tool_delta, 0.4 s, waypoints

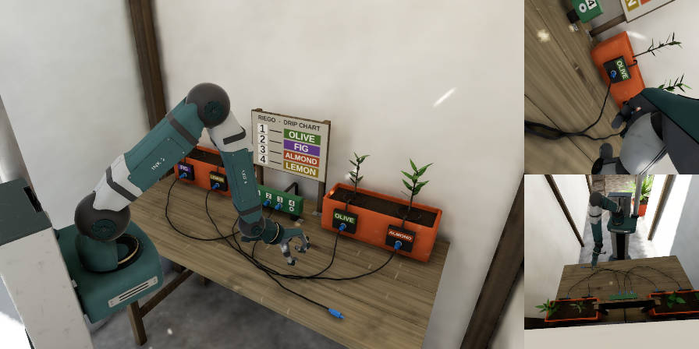R 112 744 861, 41 89 -18, 64 -15 75, 15, tips 17 26 106, 17 68 107, 6 43 74. Base. Camera 847, -1 46 89, 100 1 0

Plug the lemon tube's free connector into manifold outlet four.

R410469563504463484501t500500500i500500500m500500500 B500500500
